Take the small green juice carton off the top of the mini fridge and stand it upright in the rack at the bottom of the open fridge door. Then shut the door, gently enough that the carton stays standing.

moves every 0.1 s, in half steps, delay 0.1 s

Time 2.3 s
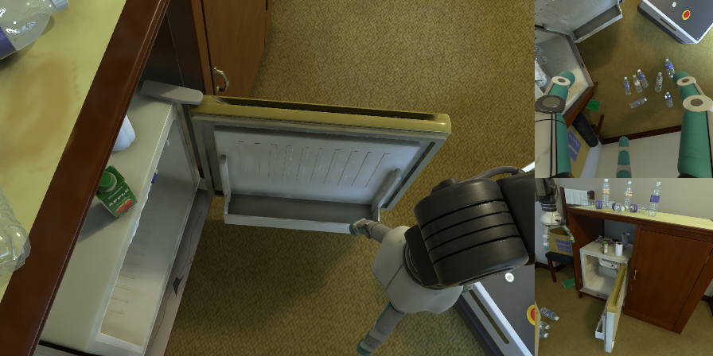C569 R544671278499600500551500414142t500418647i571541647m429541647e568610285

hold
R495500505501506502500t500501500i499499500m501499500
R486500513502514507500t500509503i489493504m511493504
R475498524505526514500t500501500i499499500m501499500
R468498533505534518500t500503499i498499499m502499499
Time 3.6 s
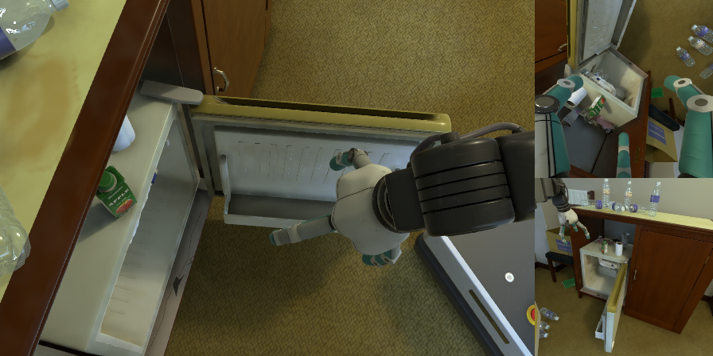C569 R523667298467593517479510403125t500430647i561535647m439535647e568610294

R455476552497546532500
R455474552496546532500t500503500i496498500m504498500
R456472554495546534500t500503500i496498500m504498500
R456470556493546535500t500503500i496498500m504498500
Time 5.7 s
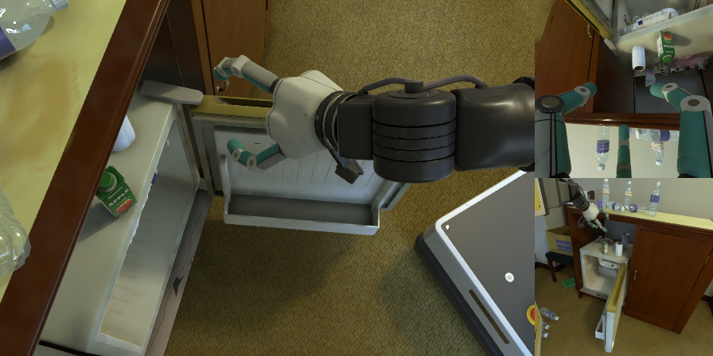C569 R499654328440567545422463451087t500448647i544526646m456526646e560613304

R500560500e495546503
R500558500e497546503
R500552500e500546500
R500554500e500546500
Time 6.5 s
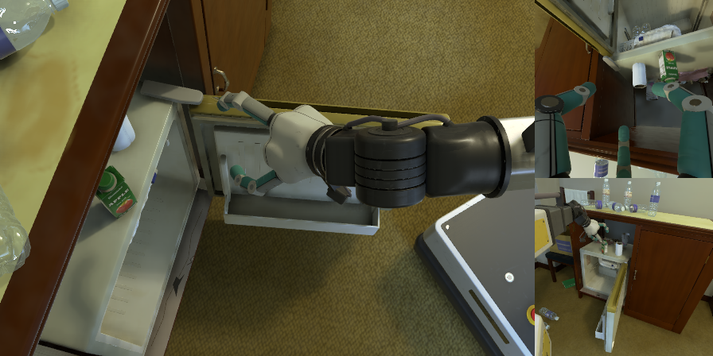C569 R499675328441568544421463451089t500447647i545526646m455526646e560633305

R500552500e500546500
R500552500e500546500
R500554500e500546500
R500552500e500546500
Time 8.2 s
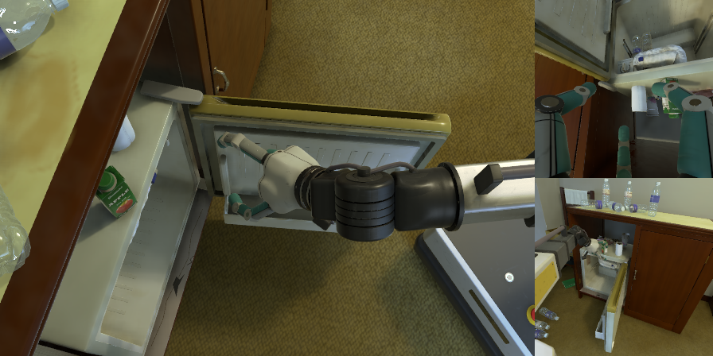C569 R496702327440567545422463451089t500448647i545526646m455526646e557661303

R431498473
R420498468502500501500
R412498466
R408496465502500501500
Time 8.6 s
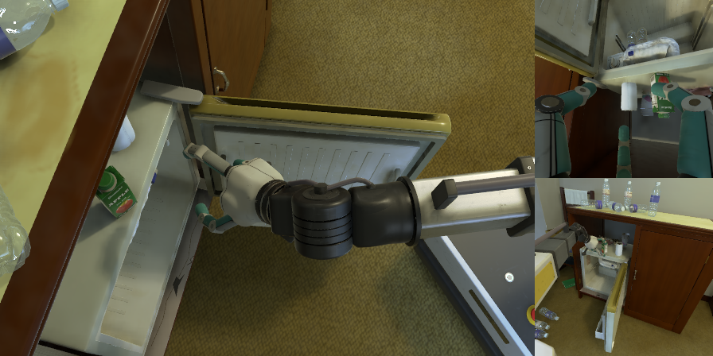C569 R482702322441566546421463451088t500448647i545526646m455526646e543661298

R413496470
R420498472501498502500
R432498482499498502500
R442500486498496501500
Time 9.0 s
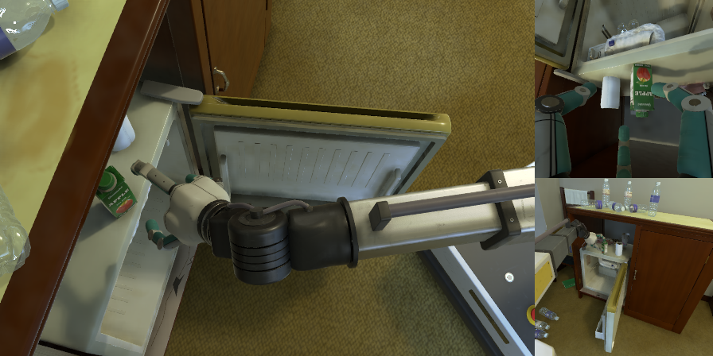C569 R465701316440565547421463450088t500448647i545526646m455526646e526661292

R454498494
R467498499
R481498501
hold
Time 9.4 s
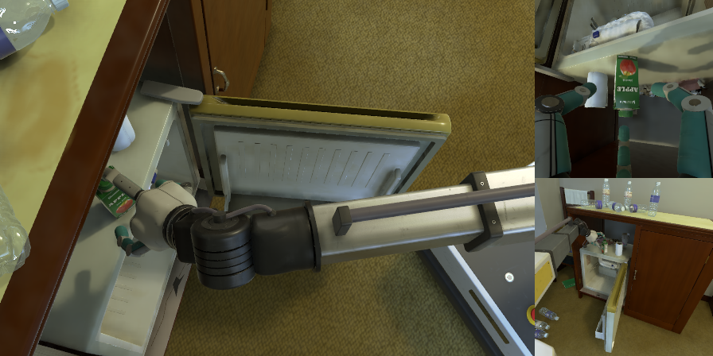C569 R455701314439565545422462449088t500448647i545526646m455526646e517661291

R501500498
hold
hold
hold
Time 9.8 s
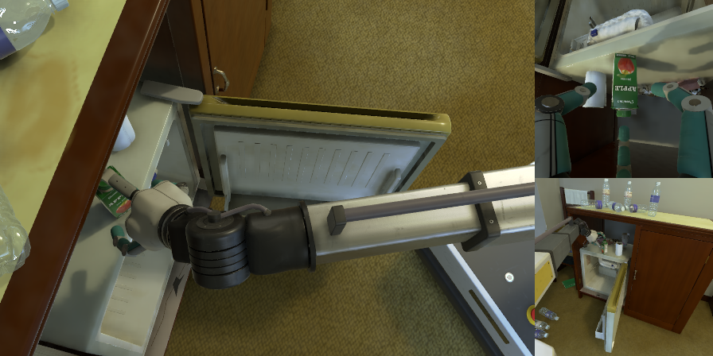C569 R454701314439565545422462449088t500448647i545526646m455526646e516661291

R487500509t500503500i497498500m503498500
R474502518500502500500t500505500i495497500m504497500
R465502524t500505500m504497500
R464500526t500505500i496498500m504497500
R468500527t500505500i496498500m504497500
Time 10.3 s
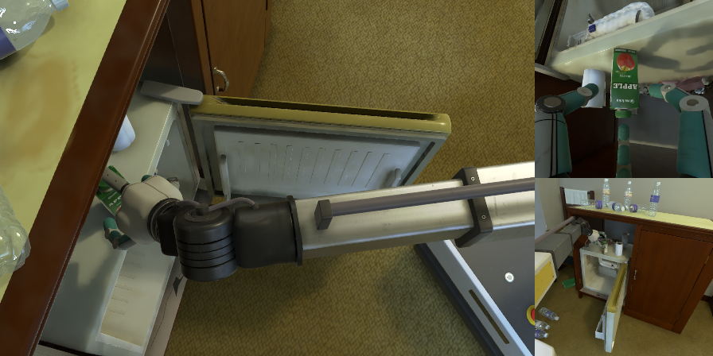C569 R450701317440565545422463450080t500452647i541524646m458524646e511661293

R473500522t500505500i496498500m504498500
R479500515t500505500i496498500m504498500
R484500512t500505500i496498500m504498500
R490500508t500502500i498499500m502499500
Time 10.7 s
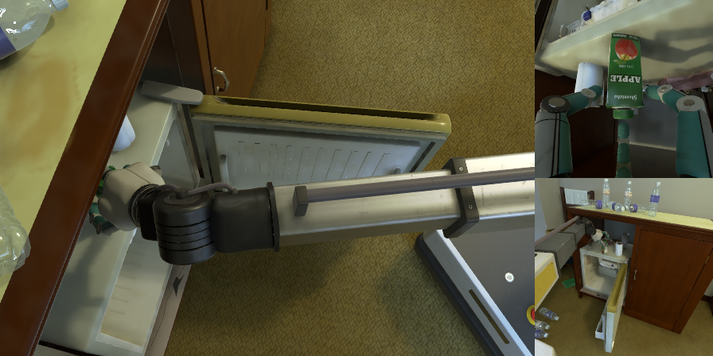C569 R444701321440565545422462450070t500458647i537521646m462522646e506661297

Rt500507498i491495498m509495498
Rt500501500i498499500m502499500
Rt500503500i497498500m504498500
Rt500498501i497498501m504498501
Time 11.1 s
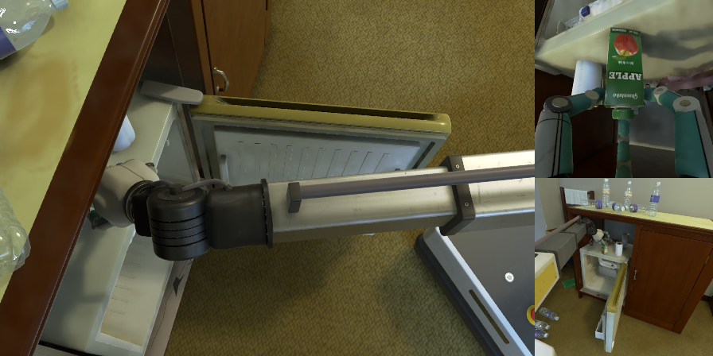C569 R442701322439565545422462450057t500463646i531518645m469518645e504661298

Ri493496501m507496501
Rt500502500i498499500m501499500
Rt500510498i493496498m507496498
Rt500516496i486492494m513492494
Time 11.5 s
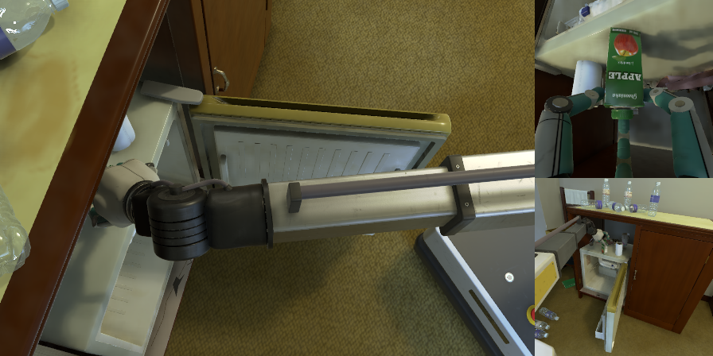C569 R442701322439565545422462450052t500462647i528516647m473516647e504661298

Rt500518494i480488491m518490492
Rt500515495m513492494
Rt500517495i482483491m509495497
Rt500517495i485481492m504498499
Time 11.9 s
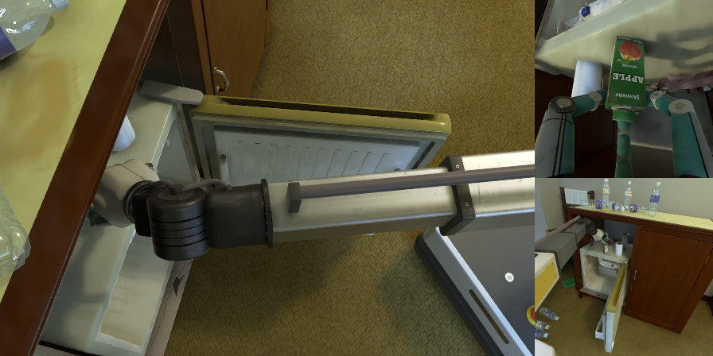C569 R442701322440565545422462450035t500468646i522520645m488507640e504661298

Ri487480493
Rt500518494i487480492
Ri487479492
R505496497501500502500
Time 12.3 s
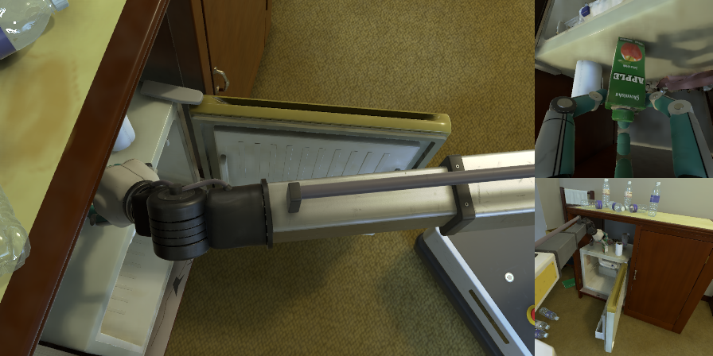C569 R442701322440565545422462450033t500468646i522520645m490506639e504661298

R508486494506500508500i488478492m502500500
R523482485508502510500
R540484476506502510500
R562490477503506505500i488478491m501500499
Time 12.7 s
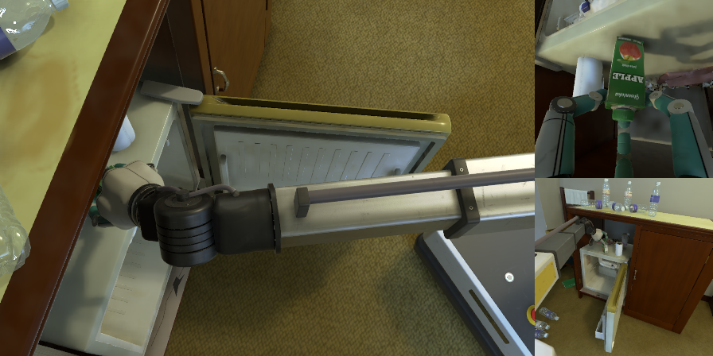C569 R444699321437562548423461449033t500468646i523519646m491506640e508661296

R583498493498512499500
R597506510495520497500
R606512520493526496500
R611514526491530495500
